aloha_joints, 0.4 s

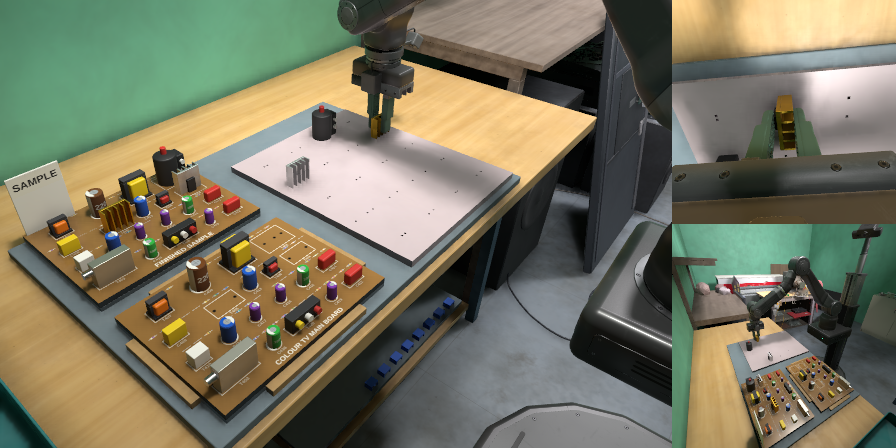R joints 5 57 67 0 57 86, 656 -121 811, -1 0 -100, -100 1 1, 19. Torso joints 417. Camera 112 680 1291, 50 -62 -60, -77 -64 1
[0.093, 0.988, 1.168, 0.000, 0.990, 1.492, 0.17, 0.417]

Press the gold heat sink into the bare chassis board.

[0.083, 0.943, 1.170, 0.000, 1.033, 1.503, 0.00, 0.417]
